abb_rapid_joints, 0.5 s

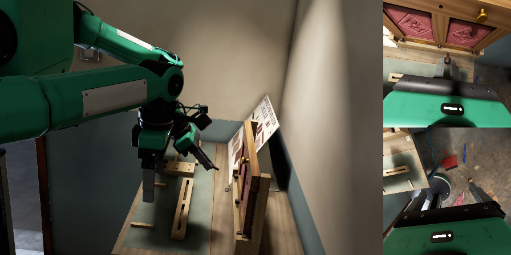R joints 83 64 -86 122 -94 89 -122, 480 -300 1138, 0 0 -100, 0 -100 0, 110. L joints 64 29 -93 112 21 -82 -90, 584 57 1014, 66 -1 -75, 0 -100 1, 15. Torso joints 817. Base. Camera 585 -981 1519, -5 93 -35, 99 8 7
T_ROB_R: MoveAbsJ [82.7,64.2,-86.1,121.9,-94.2,89.4,-122.3], vmax, fine, tool0;
T_ROB_R: g_MoveTo 110.0;
T_ROB_L: MoveAbsJ [63.9,28.5,-93.2,111.7,20.7,-82.2,-89.7], vmax, fine, tool0;
T_ROB_L: g_MoveTo 14.8;
Set_torso [817.0];
Set_base [0.0,0.0,0.0];

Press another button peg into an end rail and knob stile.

T_ROB_R: MoveAbsJ [82.6,64.1,-86.1,122.0,-94.2,89.4,-122.2], vmax, fine, tool0;
T_ROB_L: MoveAbsJ [64.9,11.1,-97.2,97.7,1.2,-85.8,-83.1], vmax, fine, tool0;
T_ROB_L: g_MoveTo 0.0;
Set_base [0.1,-0.1,0.0];
